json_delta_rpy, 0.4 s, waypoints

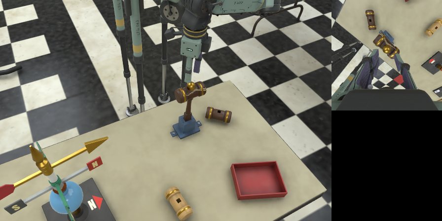R 598 -157 1050, 0 0 -100, 67 -74 0, 41. Base. Camera 1127 -529 1657, -55 30 -78, 46 89 1

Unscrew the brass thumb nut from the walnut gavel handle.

{"arm": {"position": {"x": 5.5, "y": 3.2, "z": -40.8}, "rotation": {"roll": 0.1, "pitch": 0.1, "yaw": -13.1}, "grip": 0.31}}
